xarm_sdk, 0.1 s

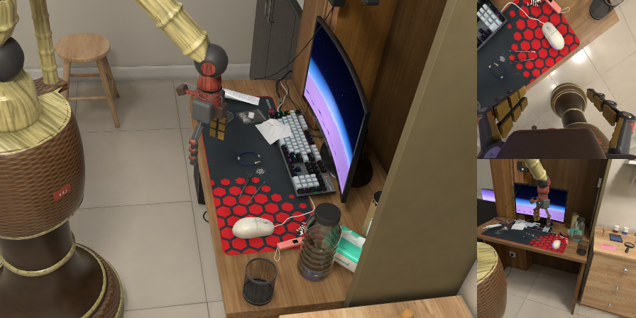R 522 253 245, -1 -1 -100, 17 -98 1, 126. Camera 1196 -675 1193, -40 65 -65, 82 57 7
arm.set_servo_cartesian([522.2, 252.8, 245.0, 179.6, 0.4, 10.1])
arm.set_gripper_position(811)

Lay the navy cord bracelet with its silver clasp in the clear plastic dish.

arm.set_servo_cartesian([523.0, 305.9, 210.8, 180.1, 0.0, 22.1])
arm.set_gripper_position(554)
